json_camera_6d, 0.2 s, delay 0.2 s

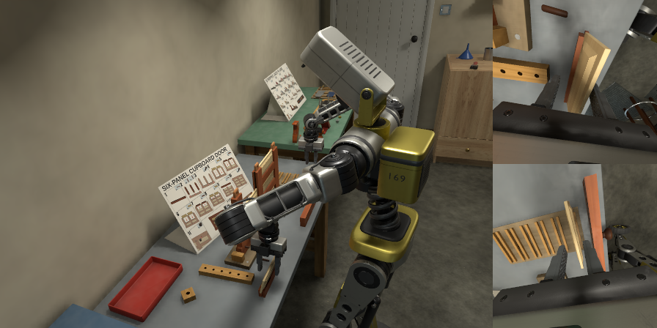R 310 -10 1696, 10 86 50, 92 11 -38, 29. L 75 355 1203, 2 94 33, 91 12 -39, 50. Base. Camera 947, -9 -87 -48
{"right": {"position": [0.310, -0.010, 1.696], "rotation": [0.388, -0.495, 0.778, 0.916, 0.113, -0.385], "gripper": 0.029}, "left": {"position": [0.075, 0.355, 1.203], "rotation": [0.408, -0.311, 0.858, 0.913, 0.120, -0.390], "gripper": 0.050}, "base": [0.000, 0.000, 0.000]}

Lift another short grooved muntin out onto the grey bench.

{"right": {"position": [0.310, -0.010, 1.696], "rotation": [0.388, -0.495, 0.778, 0.916, 0.113, -0.384], "gripper": 0.029}, "left": {"position": [0.067, 0.292, 1.178], "rotation": [0.407, -0.310, 0.859, 0.913, 0.120, -0.390], "gripper": 0.050}, "base": [0.000, 0.000, 0.000]}
